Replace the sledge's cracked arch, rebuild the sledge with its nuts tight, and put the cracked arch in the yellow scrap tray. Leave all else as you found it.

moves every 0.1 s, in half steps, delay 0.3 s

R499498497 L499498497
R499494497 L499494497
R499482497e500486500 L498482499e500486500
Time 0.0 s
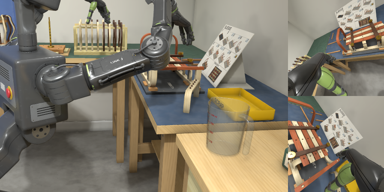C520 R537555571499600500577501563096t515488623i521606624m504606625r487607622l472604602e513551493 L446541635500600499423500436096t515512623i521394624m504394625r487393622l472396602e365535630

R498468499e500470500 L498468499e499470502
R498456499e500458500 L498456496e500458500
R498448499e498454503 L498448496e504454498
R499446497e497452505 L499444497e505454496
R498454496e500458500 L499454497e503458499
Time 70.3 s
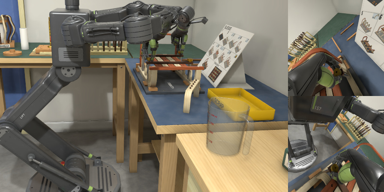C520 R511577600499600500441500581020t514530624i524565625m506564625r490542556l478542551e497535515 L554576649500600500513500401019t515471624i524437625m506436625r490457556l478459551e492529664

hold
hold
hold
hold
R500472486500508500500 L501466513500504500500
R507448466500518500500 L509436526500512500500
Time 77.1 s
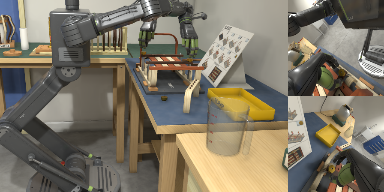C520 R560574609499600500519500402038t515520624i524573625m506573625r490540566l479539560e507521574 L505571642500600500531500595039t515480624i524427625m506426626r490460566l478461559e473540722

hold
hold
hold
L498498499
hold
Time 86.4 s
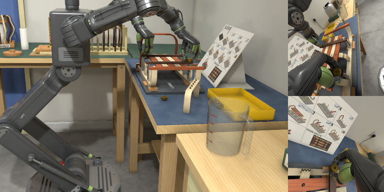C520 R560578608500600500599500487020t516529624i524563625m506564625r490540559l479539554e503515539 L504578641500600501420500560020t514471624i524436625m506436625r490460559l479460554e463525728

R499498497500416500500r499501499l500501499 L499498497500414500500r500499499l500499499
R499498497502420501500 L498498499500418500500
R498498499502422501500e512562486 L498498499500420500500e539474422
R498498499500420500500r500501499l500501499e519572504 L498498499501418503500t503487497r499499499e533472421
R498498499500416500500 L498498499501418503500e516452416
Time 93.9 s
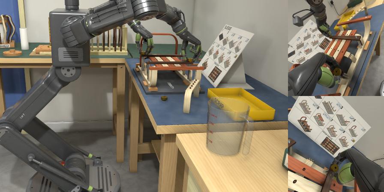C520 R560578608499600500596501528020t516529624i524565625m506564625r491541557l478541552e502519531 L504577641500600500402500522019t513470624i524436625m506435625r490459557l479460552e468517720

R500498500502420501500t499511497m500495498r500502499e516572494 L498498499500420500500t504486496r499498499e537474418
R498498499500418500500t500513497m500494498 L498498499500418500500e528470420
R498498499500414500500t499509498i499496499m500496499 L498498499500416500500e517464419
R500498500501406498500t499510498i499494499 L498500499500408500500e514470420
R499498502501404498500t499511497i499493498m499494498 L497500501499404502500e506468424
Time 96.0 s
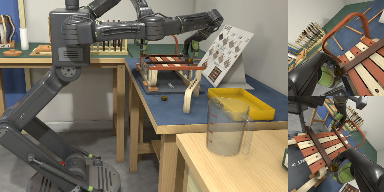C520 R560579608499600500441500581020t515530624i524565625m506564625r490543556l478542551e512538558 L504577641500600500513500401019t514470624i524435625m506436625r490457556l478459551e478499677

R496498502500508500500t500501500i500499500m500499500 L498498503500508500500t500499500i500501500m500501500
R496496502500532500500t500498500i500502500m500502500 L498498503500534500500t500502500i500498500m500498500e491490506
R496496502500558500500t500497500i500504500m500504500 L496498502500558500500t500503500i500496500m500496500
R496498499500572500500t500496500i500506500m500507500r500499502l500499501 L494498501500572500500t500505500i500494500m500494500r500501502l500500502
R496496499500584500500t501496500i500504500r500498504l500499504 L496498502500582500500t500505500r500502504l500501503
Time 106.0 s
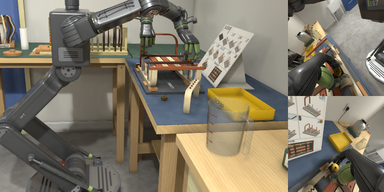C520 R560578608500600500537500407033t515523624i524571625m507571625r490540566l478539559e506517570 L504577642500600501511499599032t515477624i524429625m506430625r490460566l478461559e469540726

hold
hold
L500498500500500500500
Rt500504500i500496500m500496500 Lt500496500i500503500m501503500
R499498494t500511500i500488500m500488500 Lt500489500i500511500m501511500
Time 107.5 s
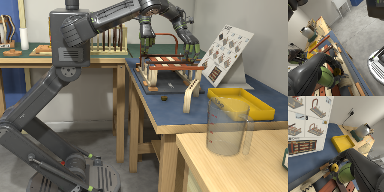C520 R560578608500600500577500436020t516530623i523566625m506564624r490540562l479539555e505513557 L504577642500600501464499593021t515469623i524434625m506433625r490460562l479460555e463534730

R498496499501414498500r500501497l500501498e488514422 L498498499500412500500r500499497l500500498e516454472
R498498499502410501500 L498498499500408500500l500499498
R498498499502408501500 L498498499501406498500r500499498
R498498499503410499500t499512497r499501499l500501499e494536442 L498498499501410498500e551456429
R498498499503416499500 L498498499500414500500t501490497r500499499l500499499
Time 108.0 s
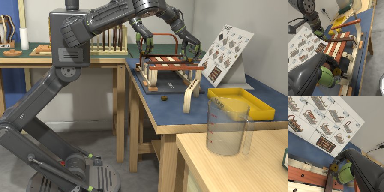C520 R560578608499600499599501512020t516530624i523566625m506564625r490541558l479540552e502515536 L504577641500600500408500538020t515469624i524434625m506434625r490459558l479460552e464523726

R498498499500422500500 L500498500500418500500
R500498500500420500500r500501499l500501499e513566487 L497498501500420500500e539474422
R500498500500418500500e520574502 L497500501500420500500r499499499e530470424
R498498499500416500500 L497500501500418500500e515450418
R498498499500412500500 L499498502500412500500e504444416
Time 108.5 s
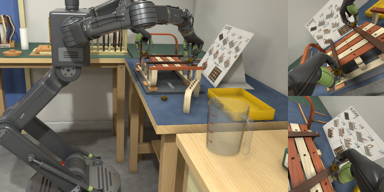C520 R560578608499600500562501579020t515530624i523566625m506564625r490542557l478541551e502528526 L504577641500600500408500461020t515470624i524435625m506434625r490458557l478458551e477514706

R498498499500406500500 L499498502500406500500e506462421
R499498502501406498500 L499500502500406500500e503470429
R499500502499416497500 L498500503500416500500e493466437
R497500501498424499500 L496498502500426500500e493476449
R497498501498434499500 L497498501500436500500e495484458
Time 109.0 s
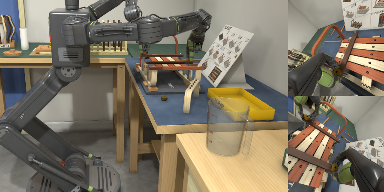C520 R560578607499600501483499599020t515531624i524566625m506565625r490542556l478542550e509539539 L504577641500600500468500405020t515470624i524435625m506435624r490457556l478458551e479502684

R497498501498460499500 L499500502500462500500
hold
hold
Rt500510497r500501500 Lm500504499
Rt500505499i500497499m500497499 Lt501495499i499502500m500502500
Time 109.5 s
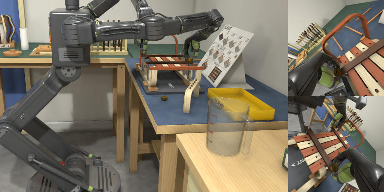C520 R560578608499600501441499581019t514531624i524566625m506565625r490542556l478542550e512538558 L505577641500600501513501401020t514470624i524435625m506435624r490457556l478458551e477498675

R497498501500508500500t500499500i500501500m500501500r500499500 L496498502500506500500t500501500i500499500m500500499
R497498501500534500500t500498500i500502500m500502500r500499500 L496500502500532500500t500502500i500498500m500498500
R496498499500560500500t500496500i500504500m500504500 L497500501500560500500t500504500i500496500m500496500e488486518
R494498498500572500500i500504500m500504500 L496498499500574500500m500496500
R494496501500582500500i500502500 L494496501500584500500m500498500
R496496502500594500500t500498500e471472415 L498498503498592499500t500502500i500499500r500502503l500501501
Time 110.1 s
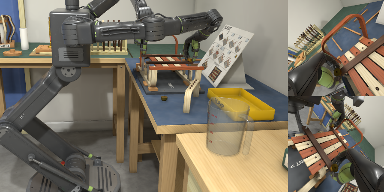C520 R560578608499600500455500590024t514528624i524568625m506566625r490542556l478542550e511539547 L504577641500600500496500400024t515473624i524434625m506433624r490457556l478458551e476496677

R496496502501596498500r500500501l500499501 L498498503498594499500i500499500r500502506l501502506
R496496502501588498500t501498500r500500503l501497503 L496498502500588500500t500502500i500499500m500499500r500502506l500501504e477504569
R498496503500582500500t501498500m500501500r500499503l501498505 L497498501500580500500i500499500r500500503l500501502
R498498503502580501500r500499506 L499498502500578500500r500500502l501501503
R496498502502580501500r500499505l500500505 L498498503500578500500r500500502e471526582
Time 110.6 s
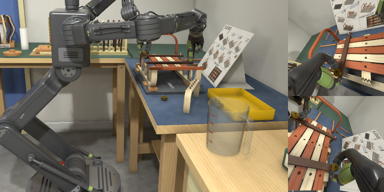C520 R560578607499600499534501594030t514525624i524570625m506570625r490542557l478541551e504532527 L504577641500600500424500435031t514476624i524430625m506430625r490460560l478460554e471495693

R496496502500580500500r500500504e494448523 L498498503500578500500
R498496503500582500500r500500502l500500502e498442542 L496498502500580500500r500500502l500500502
R498496503500582500500r500500502l500500502 L498498503500582500500r500500502e460534572
R499496502500586500500 L498498503500584500500
R499496502500584500500 L499498502498580499500e469536552
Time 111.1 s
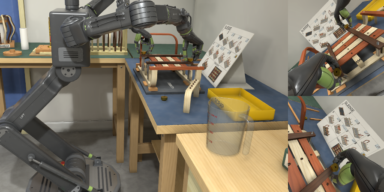C520 R560578608499600500589501546032t515523624i524570625m506571625r490541564l478539558e501518530 L504577641500600501400500503032t514477624i524430625m506429625r490460564l479461558e463503714

R499498502500576500500 L500498500498574499500
R497498501500570500500l501500500e508486569 L500498500500572500500
R498498499500570500500 L501498498500572500500e515572527
R500498500500576500500 L499498497500576500500e532604524
R499500502499580502500 L497500501500580500500e540608508
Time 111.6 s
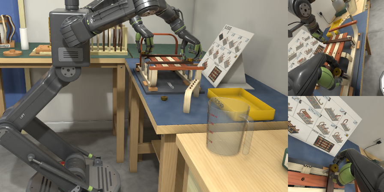C520 R560578608499600500596501473032t515523624i524570625m506571625r490541566l478539560e503512547 L504577641500600500429500570032t514477624i524430625m506429625r490460566l479461559e457512727

R499498502499586502500 L500498500501588498500e552608487
R498498499500598500500 L498498499501600498500
R498498496498594499500 L498500496500596500500
R497500498500554500500 L499498494498558499500
R497498498500516500500
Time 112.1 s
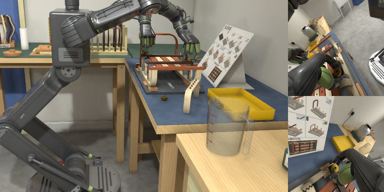C520 R560578609499600500550501414032t515523624i524570625m506571625r490541566l479539560e506516569 L504577642500600501497499600033t514477624i524430625m506429625r490460566l479461559e468538726

hold
hold
R499498497500500500500
hold
hold
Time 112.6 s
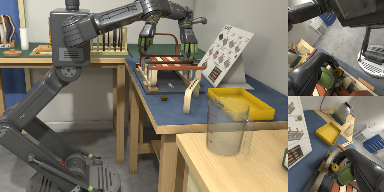C520 R560578609499600500518500402032t515523624i524570625m506571625r490541566l479539560e506519575 L504577641500600500532500595033t514477624i524430625m506429625r490460566l479461559e472540723

L499500497
hold
L499498497
hold
Rt500501500i500498500m500498500 Lt501499500i500502500m500501500
Rt500511500i500489500m500489500 Lt501489500i500512500m500511500
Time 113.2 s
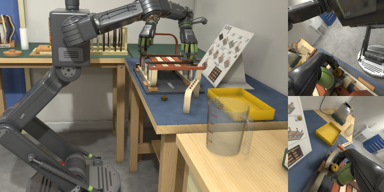C520 R560578608499600500518500402032t515523624i524570625m506571625r490541566l479539560e506520575 L505577641500600500532500595033t514477624i524430625m506429625r490460566l479461559e473541722

R498496496500498500500i500489500m500489500
Rt500510500i500493500m500493500 L498498499502498501500t500490501i500506500m500510501
R498498499500496500500t501503499i499500499m500500499 L498498499502496501500t500497499i499502499m500498500
R498498499500464500500t501509496i499498498m500498497r500500498l500500498 L497500501500464500500t501491497i498504498m500500498r500500498l500499498
R498498499501420498500t501513495i499495498m500495497r500500497e494462431 L497500501501420498500t502488495i498507497m500502497r500500497l501500497
R495498497501402498500l501500497 L497498498501402498500t502492497i499505498m500502498r500500497l501499497e447460541
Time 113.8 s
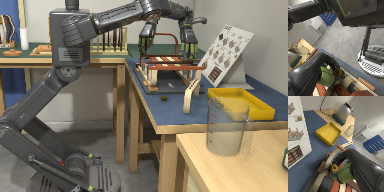C520 R560578608499600500519500402021t515528625i524563626m506564626r490541566l479539560e506519575 L505577641500600500531500595021t515472625i525436626m506437626r490460566l479461559e473540722

R493496495500406500500t500513497i499493499m500493498r500500497 L495498497498406499500i499507498m500504498r500500497l501499498
R498496496502414501500i499493498r500500497l501500497 L497498498498414499500t503491498i499507498r500500497l501499498
R499498497502416501500r500500497e491496421 L499498497500416500500t503489497i499507498r500500497l500500498
R499498497500418500500r500500497l500500498 L498496496500416500500t503488497m500504499r500500497l500500498
R498498496500418500500t499513496l500500498 L497496498500416500500t503487497i499508498m500505499r500499497l500500498e511452476
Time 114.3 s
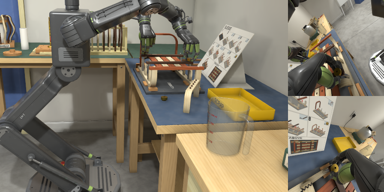C520 R560578608500600500580500439020t516529624i524564626m507565625r490540562l479539556e504512554 L504577641500600501460500592021t514471624i524435625m506436624r490460562l479460556e462532731

R498498496502414501500r499501497l500501498 L498498496500412500500l500499498
R499498497502410501500e489530427 L498498496500408500500e541448443
R499498497503410499500 L498498496500408500500r500499498l500499499
R499498497503414499500r500501499l500501499 L498498496500412500500
R499498497502420501500 L499498497500418500500e544464421
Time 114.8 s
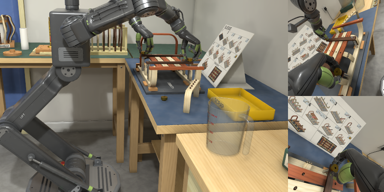C520 R560578608499600499599501515020t516529624i524563625m507564625r490541558l479540553e502516533 L504577641500600500406500535020t514471624i524436625m506436625r490459558l478459552e466519723

R501498498500420500500 L499498497502420501500t504487496r500498499l500500499
R501498498500418500500r500502499l500501499e518574498 L498498499502416501500
R499500497502418501500 L497498498502414501500e528470417
R499500497502412501500 L499498497502410501500e517464415
R498498499500406500500 L498498499500406500500e512468419
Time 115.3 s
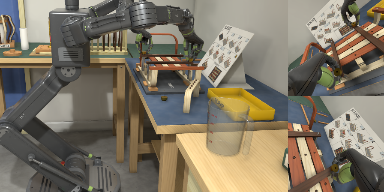C520 R560578608500600499558501581020t515530624i524564625m507565625r490542556l478541551e503530526 L504577641501600500409501458020t514471624i524436625m506436625r490457556l478458551e477510702

R499500502499404502500 L498500499500404500500e503466425
R499500502499412502500 L498500499499412502500e496466432
R497500501500422500500 L498498499499422502500e494476445
R497500501498432499500 L497498501499430502500e496484456
R496498502498456499500 L497498501499454502500
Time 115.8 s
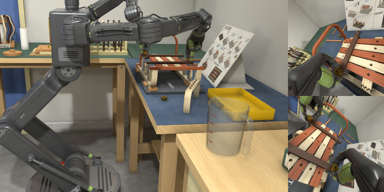C520 R560578608499600500478499598019t515530624i524564625m507565625r490543556l478542551e510538543 L505577641501600501472501404020t515471624i524436625m506437625r490457556l478459551e479501682

R496498502498482499500
hold
hold
hold
Lt504489497m500503499
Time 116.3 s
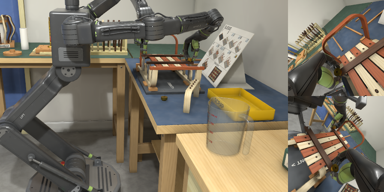C520 R560578608499600500441499581019t515530624i524564625m507565625r490543556l478542551e512538558 L505577641501600501512501401020t515471624i524436625m506437625r490457556l478459551e478498676

Lt504491498i499506498m500502499
R495498504
hold
R495498504 Lt502491498
Ri499495499
hold
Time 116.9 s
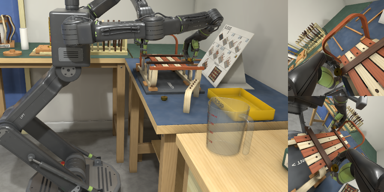C520 R560578608499600500441500581020t515529624i524563625m507564625r490543556l478542551e512538558 L505577641500600501512501401020t516472624i524436625m506437625r490457556l478459551e478499676

Rt500509497i499497499m500495498 Lt502493499i499505499m500501500
Rt500503500i500499500m500499500 Lt501498500i500501500
R496498502500510500500t500499500i500501500m500501500 L497498501500508500500t500501500i500499500m500499500
R496498502500538500500t500497500i500504500m500504500 L497498501500536500500t500503500i500497500m500497500
R497498501500564500500t500496500i500506500m500506500 L497500501500564500500t500505500i500496500m500495500
R497498498500576500500t500496500i500506500r500499502l500499501 L497498501500576500500
R496496499500586500500t500498500r500498506l501498505e474486407 L496496502500586500500t500501500i500498500e481488542
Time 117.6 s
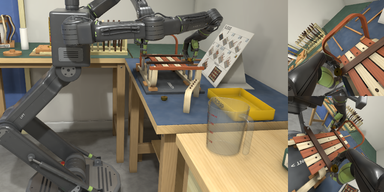C520 R560578608499600500447500584023t515526624i524564625m507565625r490543556l478542551e512538552 L505577641500600500506500400023t516473624i524434626m506436625r490457556l478459551e478498677

R496496502500594500500r500498504l500498504 L496498502500594500500t500501500i500498500m500498500r500502504l501501504
R496496502501592498500r500498506l501498506e469460435 L495498504500592500500l500501503
R496496502503586499500r500499505 L497498505500584500500i499499500r500502506l501502505
R496496502502580501500l501500504 L498498503498578499500l500501503e475512572
R498498503500580500500r500500502 L497498501500578500500r500500504
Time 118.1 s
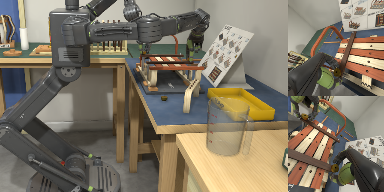C520 R560578608499600499522501598033t515523624i524570625m507571625r490541560l478540555e505534529 L504577640500600501433500425032t515477624i524430626m506430625r490458558l478459553e473496690

R498496503500580500500l500500501 L499498502500580500500r500500502l500500502
R498496503500580500500e495448528 L498498503500578500500r500500502e467536584
R498498503500582500500e498444545 L498498503500580500500r500500502l501500502e461536578
R498496503500584500500 L496498502500582500500e458530568
R497496501500586500500 L498500503500584500500r500501501l500500501
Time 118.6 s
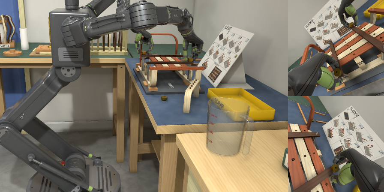C520 R560578608499600500583501556033t515523624i524571625m507571625r490540566l479539560e501520529 L504577641500600500400500492033t515477624i523429626m506430625r490459564l478461557e465502711

R497498501500582500500 L499498502500580500500l500500501
R500498500500576500500e509482572 L500498500499576502500e485538536
R500498500500574500500 L501498498498574499500e500550529
R497496501500574500500 L501498498498574499500e518580527
R497498501500578500500 L498498499500578500500e532600517
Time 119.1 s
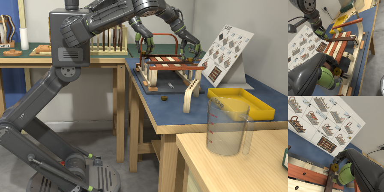C520 R559578609499600500599501483033t515523624i524571625m507571625r490540566l479539560e503512545 L504577641500600501422499562033t515477624i523429626m506430625r490460566l479461559e457512726

R500500500500580500500 L498500499500582500500e540602501
R500500500500590500500 L498500499501592498500e556606478
R498498499500602500500 L498498499501604498500
R498498499499584502500 L499498497500586500500
R497500498499542502500 L499498494500544500500
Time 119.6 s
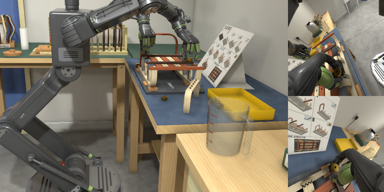C520 R560578609500600501561501421033t515523624i524571625m507571625r490540566l479539560e505514566 L504577641500600500484500599033t515477624i523429626m506430625r490460566l479461559e467537728

hold
hold
hold
hold
L500498500500500500500
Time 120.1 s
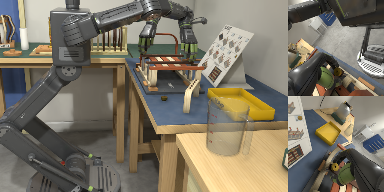C520 R559578609499600500517500402033t515523624i524571625m507571625r490540566l479539560e506519576 L504577641500600500532500595033t515477624i523429626m506430625r490460566l479461559e473542722

R502498494 L498498499
R502498494
hold
hold
R499498497t500506500i500495500m500494500 Lt500494500i500507500m500505500
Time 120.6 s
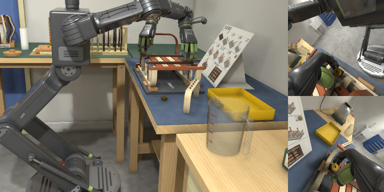C520 R560578609499600500518500402033t515523624i524571625m507571625r490540566l479539560e506519575 L504577641500600500532500595033t515477624i523429626m506430625r490460566l479461559e473542722

R501498496500498500500t500512500i500489500m500488500 L498498496500498500500t500488500i500513500m500511500
Rt500511500i500488500m500488500 Lt500489500m500511500
R497498498501490498500t501501499i499501500m500500499 L499498497500490500500t500500499i500502499m500500499
R498498499501450498500t501506497i499502498m499500497r500500498l500500498 L500500500501450498500t500494498i499502498m500501498r500500499l500500499
R498500499500410500500t501511496i499499498m499498497r500500497l501500497e493464425 L499500502501410498500t501488496i499504498m500503498r500500497l500500497e448468544
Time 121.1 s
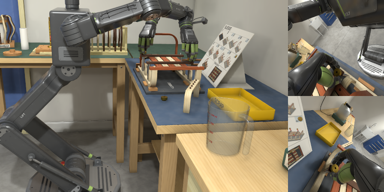C520 R560578608499600500519500402021t514528625i525563626m507564627r490540566l479539560e506519575 L504576641500600500532500595021t515472625i524437627m506436626r490460566l479461559e473541722

R495496497500402500500 L496498499500402500500t502486496i499505498m500506498l501500497
R493496495500410500500i499495499m500496499r500500497l501501497 L494498498500410500500i499506498r500500497e461458524
R499496497500414500500t499510498i499494499m500495499r500500497 L498498499498412499500t502489497r500500497l501499498
R501496498502416501500t499510497r500500497l500500498e489496420 L499498497498414499500t502489497m499507497r500500497l500500498
R498496499503416499500t499512497i499493498m500494498r500500497l500500498 L498498499500416500500r500500497l500500498e503456485
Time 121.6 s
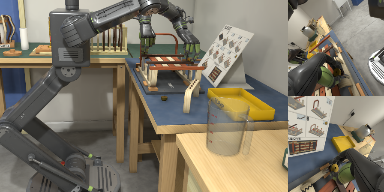C520 R560578608499600500578500437021t516530624i524566625m506565625r490540562l479539556e505512557 L504577641500600501463499593020t515470624i524436625m507434625r490460563l479461556e463534730

R497498498503414499500t499511497m500495498l500500498 L497498498500414500500r500500497l500500498
R497498498500412500500t499509498i499495499r500501498l500501498 L497498498500410500500e533450452
R499498497500408500500t499510498l500501498 L498498499500406500500t502489497r499499498l500499498
R499498497502410501500t499512497i499494499r499501499e494536445 L498498499500408500500
R499498497503418499500t499513496i499493498m500494498r499501499l500501499 L498498499500416500500
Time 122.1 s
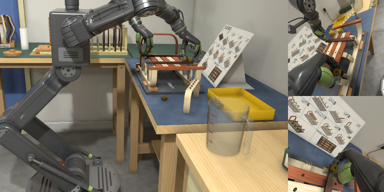C520 R560578608499600500599501513020t515529624i524565625m506564625r491540558l479540553e502515536 L504577641500600500407500537020t515470624i524437625m506435625r491460558l479460553e465522725

R498498499501422498500 L498498499500420500500r500499499l500499499
R500498500500420500500r500501499e515570489 L498498499500418500500e538472420
R500498500500416500500 L498498499500416500500e529466418
R498498499500414500500 L498498499500416500500r500498499e516454416
R498498499500408500500 L498498499500410500500e506448414
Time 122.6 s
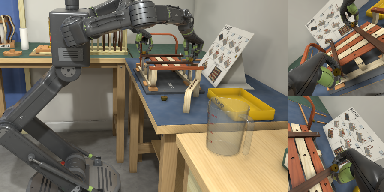C520 R560578608500600500560500580020t515530624i523565625m506564625r490542557l478541551e502528526 L504577641501600500409501458020t516470624i524437625m506435625r490459557l478459551e477512705

R497498501499402502500 L497498501500404500500e506464421
R497498501500408500500 L498498499500410500500e502474433
R499498502500420500500t498511497r500501499 L500498500500420500500e493470439
R497500501497426501500 L498498499498428499500e494478452
R496498502498438499500t498510497 L497498501498440499500e497488466
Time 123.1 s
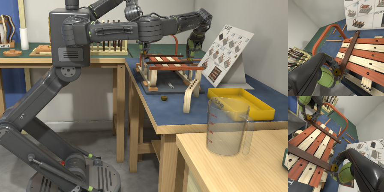C520 R560578608499600500488500599020t515530624i524566625m506564625r490542556l478541551e508537535 L504577641500600501463501407020t515470624i524437625m506435625r490457556l478458551e479503687

R496498502500466500500 L497498501500466500500
Rm500494498
Ri499494499
R496498499498500499500t499508498i500496499m501496499
hold
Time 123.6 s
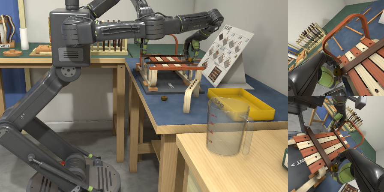C520 R560578608499600501441499581020t514529624i523565625m506564625r490543556l478541551e512538559 L505577640500600501513501401020t516470624i524437625m506435625r490457556l478458551e478498675

hold
Rt500508498
hold
R494498501 L497498501
L496498502
